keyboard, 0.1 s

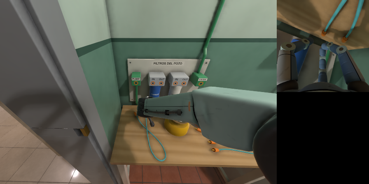R 44 455 449, 5 73 68, -99 -4 11, 18, tips 0 -36 146, 5 2 144, -10 5 147. Base. Camera 523, 0 57 82, 100 0 0

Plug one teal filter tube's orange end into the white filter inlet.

> x1
